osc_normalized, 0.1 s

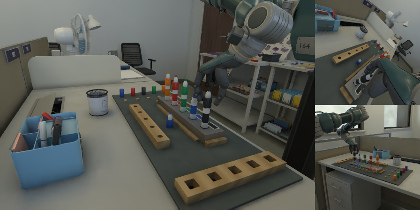R 506 -3 133, 1 0 -100, 35 -94 0, 34, tips 15 22 124, 23 71 125, 7 71 125, -10 40 66, -21 39 59. Base. Camera 840 393 304, -38 -85 -36, -92 40 3

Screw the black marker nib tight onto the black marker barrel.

[0.000, 0.000, 0.000, 0.004, 0.000, 0.336, 0.29, 0.000, 0.000, 0.000, 0.000, 0.000, 0.000, 0.000, 0.000, 0.000, 0.000, 0.000, 0.000, 0.000, 0.000, 0.000, 0.000, 0.000, 0.000]
